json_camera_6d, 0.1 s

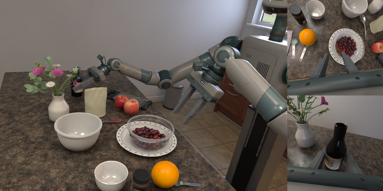R -374 -48 1249, -81 50 -31, -53 -39 75, 58. L 138 73 860, -50 76 42, -44 -64 63, 48. Camera 588, 11 -91 -41
{"right": {"position": [-0.374, -0.048, 1.249], "rotation": [-0.248, -0.775, -0.581, -0.532, -0.392, 0.750], "gripper": 0.058}, "left": {"position": [0.138, 0.073, 0.860], "rotation": [-0.746, -0.128, -0.654, -0.441, -0.641, 0.629], "gripper": 0.048}}

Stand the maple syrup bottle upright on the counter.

{"right": {"position": [-0.402, -0.030, 1.248], "rotation": [-0.262, -0.783, -0.565, -0.468, -0.409, 0.784], "gripper": 0.048}, "left": {"position": [0.138, 0.073, 0.860], "rotation": [-0.747, -0.127, -0.653, -0.441, -0.641, 0.629], "gripper": 0.048}}
